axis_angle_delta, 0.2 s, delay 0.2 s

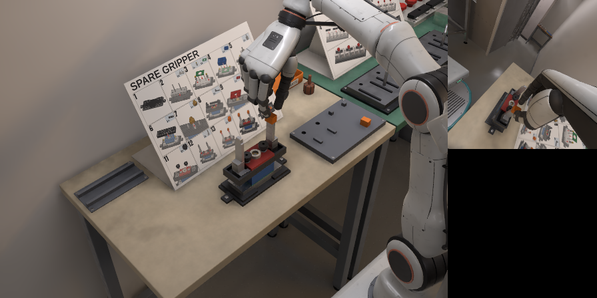R 504 6 213, 1 0 -100, -6 100 0, 7, tips 22 46 177, 23 87 178, 9 62 104, -14 58 90, -31 57 81. Base. Camera -169 690 942, 58 -46 -67, -65 -76 -4

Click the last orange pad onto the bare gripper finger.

position: -0.4 -2.0 3.3; rotation: 0.00 0.00 -1.00 10.7; thumb: 0.0 0.0 0.0; index: -0.1 0.0 0.0; middle: 0.0 0.0 0.1; ring: 0.0 0.0 0.3; little: 0.0 -0.1 0.2
base: 0.0 0.0 0.0
